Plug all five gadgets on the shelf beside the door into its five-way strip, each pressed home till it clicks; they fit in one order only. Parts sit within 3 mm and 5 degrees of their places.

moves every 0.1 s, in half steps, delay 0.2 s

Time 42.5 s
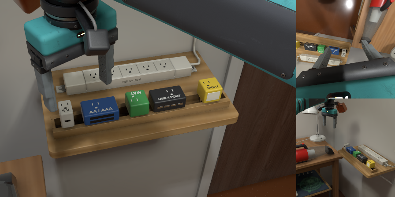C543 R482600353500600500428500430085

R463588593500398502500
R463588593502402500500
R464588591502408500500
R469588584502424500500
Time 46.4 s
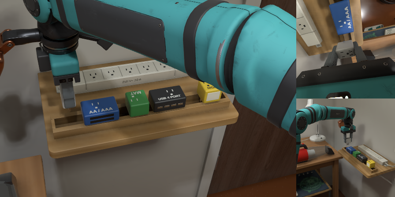C543 R471635393500600500528500404041

R573494592500500500500
R575496594
R575498594
R575498594
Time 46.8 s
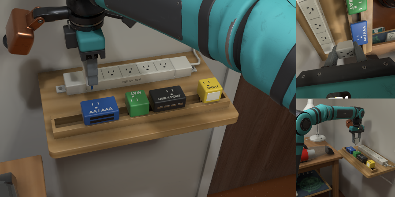C543 R481634406500600500528500404041

R573496592
R568498587
R555502569
R538508547
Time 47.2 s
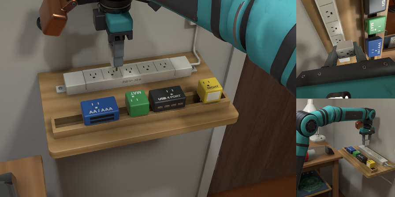C543 R493634423500600500528500404041

R522522526
R510536510
R504536503
R500526498
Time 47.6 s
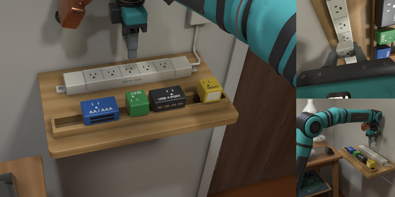C543 R500636431500600500528500404041

R500512498
hold
hold
hold
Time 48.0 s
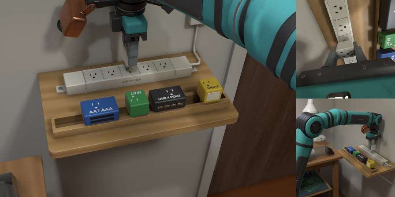C543 R500641431500600500528500404041

hold
hold
R500498498
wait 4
R500498498
R500502498
R500506498
R500508498
R500508498
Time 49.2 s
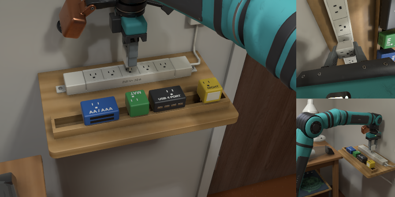C543 R500642431500600500528500404041

R500508498
R500510498
R500510498
R500510498
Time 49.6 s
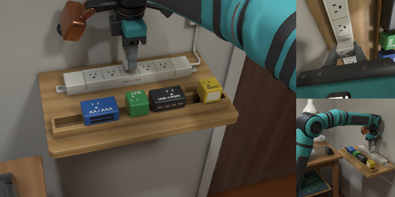C543 R500644431500600500528500404041

R500512498
R500514498
R500516498
R500514498
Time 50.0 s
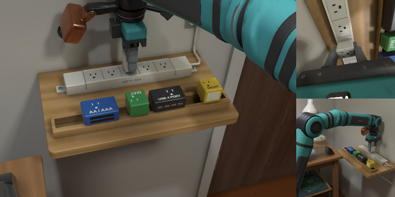C543 R500646431500600500528500404041

R500516498
R500520498
R500520498
R500514498
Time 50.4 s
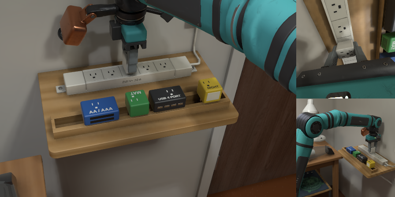C543 R500647431500600501528501404041

R500504498
R500498498
R500494498
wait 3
R500494498500500500531
hold
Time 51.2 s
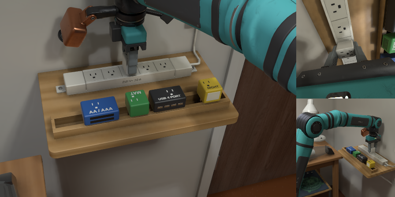C543 R500647431500600500528500404041

hold
hold
R500496498
R500482498
R500464498
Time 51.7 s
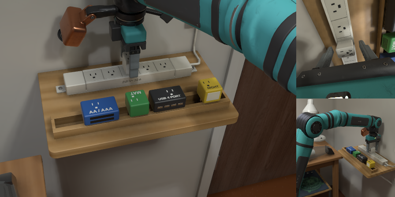C543 R500647431500600500528500404072

R501442494
R503430482
R505442458
R508464430
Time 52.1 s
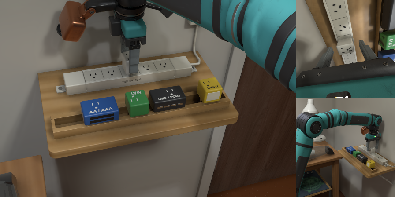C543 R499642431500600500528500404072

R510486406
R511494390
R510500384
R511508390
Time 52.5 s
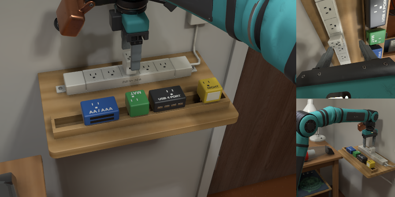C543 R501635419500600500528500404072

R509528412
R507548436
R504564464
R503566482
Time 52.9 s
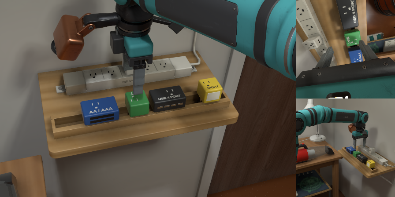C543 R502637403500600501528501404072

R501552494
R501532496
R500514498
hold
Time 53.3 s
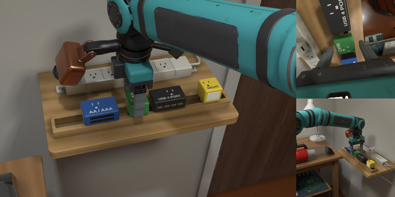C543 R503648398501600500528500404072

hold
hold
R502498498500500502460
R502498498500500502460
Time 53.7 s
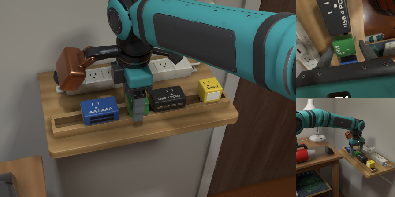C543 R503650398500600500528500404072

R502496498500500500460
R500496500500500500460
R500496500500500500490
R500488498500500500490
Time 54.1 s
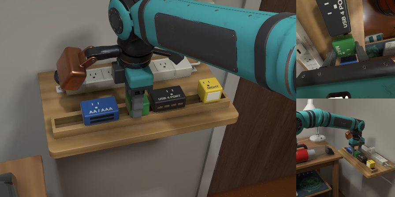C543 R503650398500600500528500404047

R502470498500502500490
R502440498500520500500
R502408498500546500500
R500398498500580500500
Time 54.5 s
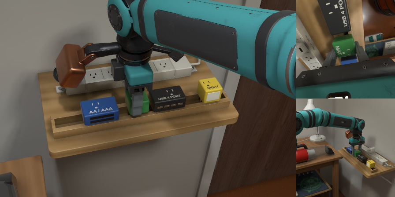C543 R503647398500600500527500404047

R500410498500606500500
R500440500500624500500
R502468500500632500500
R504486503500636498500
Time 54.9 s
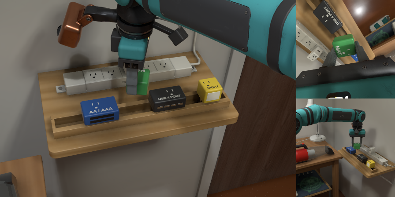C543 R503631398500600500468500405047

R505496509500636498500
R508498526502636498500
R512498547502636500500
R518498568502636500500
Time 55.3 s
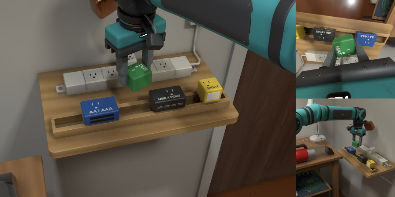C543 R503629399500600499414500450047

R522496583500636500500
R523498587500636498500
R522498591500636498500
R523498589500630498500
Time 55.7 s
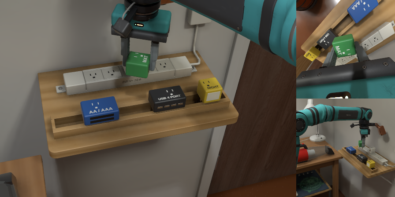C543 R506629411499600500404499529047

R523498589500622500500
R521506579500596500500
R517516564500564500500
R511536543500532500500
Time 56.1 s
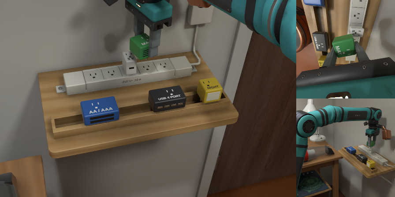C543 R510630429500600500458500591047

R506556523500514500500
R505560509
R502548500
R502526498
